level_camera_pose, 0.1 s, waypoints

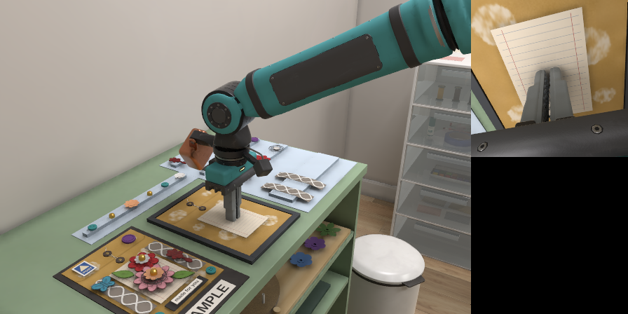R -14 482 772, 0 100 0, -56 0 -83, 4. Camera 494, -1 42 91, 100 2 0
R496620443500600500444500417004

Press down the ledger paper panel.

R496616443500600500444500417007
